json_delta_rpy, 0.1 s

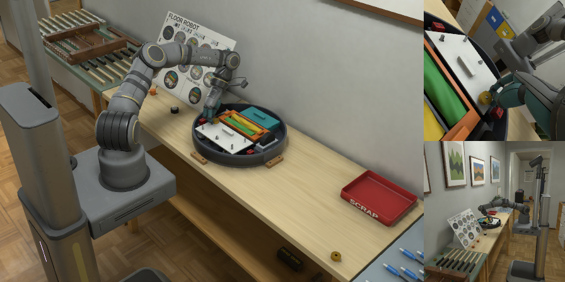R 460 75 66, -1 0 -100, -98 -21 1, 0, tips 13 52 96, 20 49 104, 4 35 100. Base. Camera -392 -912 922, 53 61 -59, 76 -65 1

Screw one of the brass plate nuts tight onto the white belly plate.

{"arm": {"position": {"x": 0.6, "y": -0.4, "z": 0.2}, "grip": 0.18, "thumb": {"thumb_x": -1.4, "thumb_y": -15.2, "thumb_z": 2.1}, "index": {"index_x": -0.1, "index_y": 9.0, "index_z": 1.2}, "middle": {"middle_x": 0.1, "middle_y": 11.2, "middle_z": 1.2}}}
